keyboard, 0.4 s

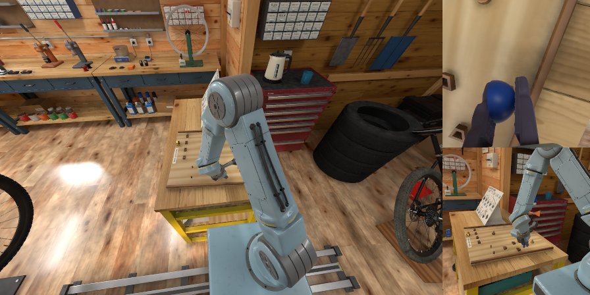R 21 652 398, 39 88 25, 54 0 -84, 18. Base. Camera 709, 0 74 67, 100 0 0

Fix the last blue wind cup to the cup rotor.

> d20 r63 w47 q7 j1 x18
